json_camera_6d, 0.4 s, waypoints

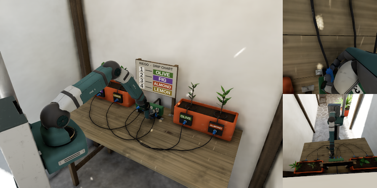R 117 157 1418, 83 16 54, -49 67 56, 3, tips 19 33 107, 18 57 109, 7 46 62. Base. Camera 847, -1 -89 -46
{"arm": {"position": [0.117, 0.157, 1.418], "rotation": [0.266, 0.729, -0.630, -0.491, 0.665, 0.563], "gripper": 0.003, "thumb": [0.019, 0.033, 0.107], "index": [0.018, 0.057, 0.109], "middle": [0.007, 0.046, 0.062]}, "base": [0.000, 0.000, 0.000]}

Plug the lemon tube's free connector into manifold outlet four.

{"arm": {"position": [0.119, 0.156, 1.421], "rotation": [0.265, 0.729, -0.631, -0.489, 0.666, 0.563], "gripper": 0.000, "thumb": [0.019, 0.045, 0.100], "index": [0.021, 0.041, 0.100], "middle": [0.007, 0.046, 0.062]}, "base": [0.000, 0.000, 0.000]}
